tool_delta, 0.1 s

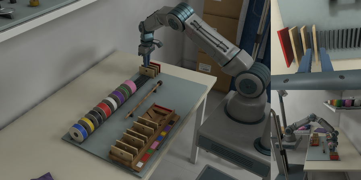R 51 798 1416, 0 100 -1, -52 0 -85, 17. Base. Camera 897, -1 57 82, 100 2 0

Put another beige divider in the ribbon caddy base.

R500500509
